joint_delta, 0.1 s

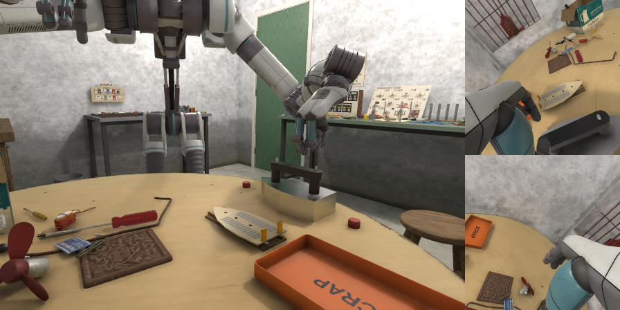R joints 81 58 -51 131 -127 93 -120, 613 -212 423, 0 0 -100, 100 0 0, 119, tips 21 -14 152, 30 130 154, 6 130 155. L joints 35 41 -11 103 67 -77 -38, 641 305 153, 0 1 -100, -55 83 0, 21, tips 24 -30 133, 25 -88 135, 9 -54 93. Torso joints 504. Base. Camera 1236 -54 291, -95 25 -21, 25 97 0

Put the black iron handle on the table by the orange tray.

R500500500500499500500500 L483509494527531486469501t500501501i500500500m500500499 B500500500
